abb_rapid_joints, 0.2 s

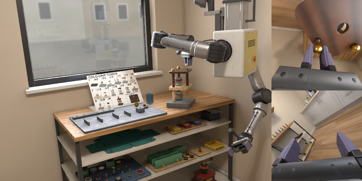R joints -29 -6 -58 58 -60 44 -129, -98 238 682, -7 100 5, 85 8 -52, 94. L joints 103 4 -92 106 102 -85 -16, 375 -96 1118, -1 -1 -100, 90 -44 0, 20. Torso joints 450. Base. Camera -512 1635 1344, 62 -76 -21, -78 -62 -6
T_ROB_R: MoveAbsJ [-28.7,-5.5,-57.6,58.0,-60.0,44.0,-129.2], vmax, fine, tool0;
T_ROB_R: g_MoveTo 94.0;
T_ROB_L: MoveAbsJ [102.8,4.1,-92.1,105.5,102.3,-85.1,-15.6], vmax, fine, tool0;
T_ROB_L: g_MoveTo 20.1;
Set_torso [449.9];
Set_base [0.0,0.0,0.0];

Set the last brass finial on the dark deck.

T_ROB_L: MoveAbsJ [102.2,3.8,-92.9,105.6,101.0,-84.6,-15.3], vmax, fine, tool0;
T_ROB_L: g_MoveTo 0.0;
Set_base [0.2,-0.1,0.0];
